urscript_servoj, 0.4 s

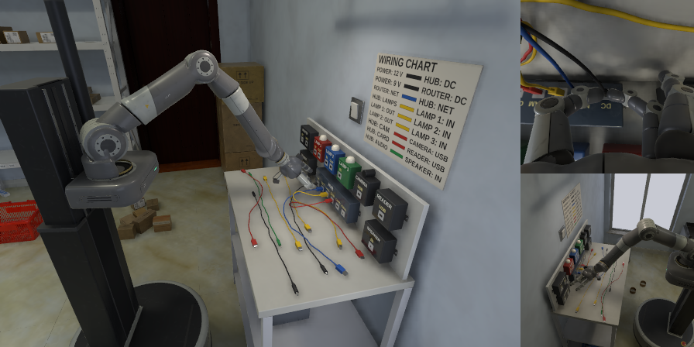R joints -33 55 -12 95 34 -17 -93, 781 260 48, 72 8 -69, -11 99 1, 3, tips 0 -17 159, 30 94 176, 0 9 161, -30 94 176. Torso joints 780. Camera 507 -860 671, 4 89 -45, 100 -4 -1
servoj([-0.5782, 0.9671, -0.2046, 1.6499, 0.5906, -0.2906, -1.6292])
rq_move(249)
set_thumb([0.000, -0.017, 0.159])
set_index([0.030, 0.094, 0.176])
set_middle([0.000, 0.009, 0.161])
set_ring([-0.030, 0.094, 0.176])
set_torso([0.780])

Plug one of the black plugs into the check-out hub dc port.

servoj([-0.5931, 1.0061, -0.1957, 1.6721, 0.6410, -0.5070, -1.5476])
rq_move(255)
set_thumb([0.000, 0.000, 0.148])
set_middle([0.000, -0.016, 0.144])
